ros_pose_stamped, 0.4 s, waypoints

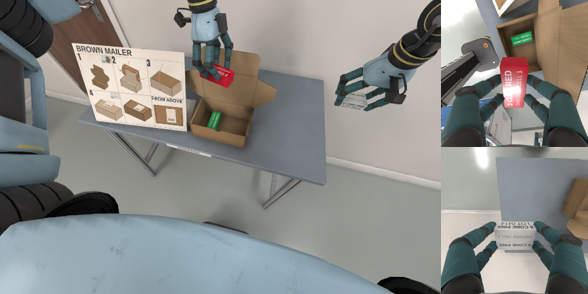R 536 -250 1096, 21 0 -98, 1 100 0, 57, tips 19 -35 131, 19 38 131, -19 37 131, -19 -36 131. L 518 130 1132, -6 -20 -98, 96 -29 0, 33, tips 19 24 131, 19 -25 131, -19 -25 131, -19 24 131. Base. Head 14 60. Camera 119 16 1422, 48 12 -87, 25 -97 0
right_pose: {position: {x: 0.5363, y: -0.2503, z: 1.0956}, orientation: {x: 0.003, y: 0.994, z: 0.001, w: 0.106}}
right_gripper: {position: 0.0569}
right_thumb: {thumb_x: 0.0186, thumb_y: -0.0353, thumb_z: 0.1309}
right_index: {index_x: 0.0186, index_y: 0.0377, index_z: 0.1312}
right_middle: {middle_x: -0.0186, middle_y: 0.0369, middle_z: 0.1310}
right_ring: {ring_x: -0.0186, ring_y: -0.0361, ring_z: 0.1312}
left_pose: {position: {x: 0.5178, y: 0.1301, z: 1.1325}, orientation: {x: 0.800, y: 0.591, z: -0.082, w: 0.062}}
left_gripper: {position: 0.0328}
left_thumb: {thumb_x: 0.0187, thumb_y: 0.0238, thumb_z: 0.1307}
left_index: {index_x: 0.0186, index_y: -0.0252, index_z: 0.1310}
left_middle: {middle_x: -0.0186, middle_y: -0.0249, middle_z: 0.1307}
left_ring: {ring_x: -0.0186, ring_y: 0.0241, ring_z: 0.1307}
base: {forward: 0.0000, left: 0.0000, turn_left: 0.000}
head: {pan: 0.251, tilt: 1.045}

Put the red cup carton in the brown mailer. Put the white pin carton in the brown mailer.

right_pose: {position: {x: 0.5362, y: -0.2501, z: 1.0170}, orientation: {x: 0.003, y: 0.994, z: 0.002, w: 0.106}}
right_gripper: {position: 0.0422}
right_thumb: {thumb_x: 0.0186, thumb_y: -0.0264, thumb_z: 0.1299}
right_index: {index_x: 0.0186, index_y: 0.0224, index_z: 0.1294}
right_middle: {middle_x: -0.0186, middle_y: 0.0205, middle_z: 0.1289}
right_ring: {ring_x: -0.0186, ring_y: -0.0203, ring_z: 0.1292}
left_pose: {position: {x: 0.5177, y: 0.1299, z: 1.0534}, orientation: {x: 0.800, y: 0.591, z: -0.082, w: 0.062}}
left_gripper: {position: 0.0183}
left_thumb: {thumb_x: 0.0187, thumb_y: 0.0140, thumb_z: 0.1280}
left_index: {index_x: 0.0186, index_y: -0.0093, index_z: 0.1264}
left_middle: {middle_x: -0.0186, middle_y: -0.0097, middle_z: 0.1261}
left_ring: {ring_x: -0.0186, ring_y: 0.0109, ring_z: 0.1271}
base: {forward: -0.0001, left: -0.0002, turn_left: 0.000}
